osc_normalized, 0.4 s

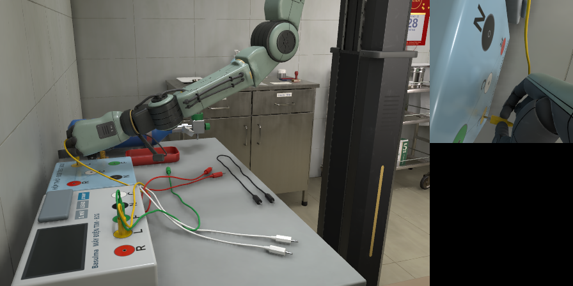R 679 53 93, 59 -69 -42, 77 64 4, 0, tips 23 48 129, 25 73 130, 8 54 75, -14 52 67. Base. Camera 470 1000 385, -15 -95 -29, -99 15 0

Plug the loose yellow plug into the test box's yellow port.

[-0.006, 0.002, -0.004, 0.000, 0.000, 0.000, 1.00, -0.001, 0.010, -0.007, -0.001, -0.009, -0.007, 0.000, 0.000, 0.000, 0.000, 0.000, 0.000, 0.000, 0.000, 0.000]
